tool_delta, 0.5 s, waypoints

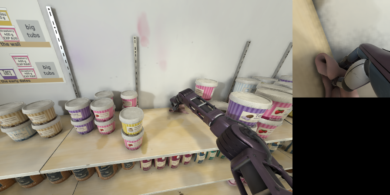R 201 348 586, 30 90 32, -45 -16 88, 11, tips 12 23 105, 19 45 107, 7 47 107, -11 39 103, -23 40 92. Base. Head 7 25. Camera 1688, 0 42 91, 100 0 0

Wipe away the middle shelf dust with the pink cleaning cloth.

R500407492501496501489t505537482i496475487m497486493r501495497l500500500 B500500500
